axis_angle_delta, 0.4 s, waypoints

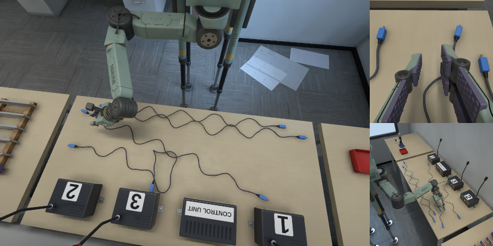R 635 -457 829, 1 -78 -62, -100 0 -1, 26. Base. Camera 867 -8 1495, -37 -7 -93, -13 99 -2

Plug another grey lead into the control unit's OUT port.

position: -4.5 -2.8 -1.3; rotation: 0.03 0.03 -1.00 18.3; gripper: 2.5
base: 0.0 0.0 0.0
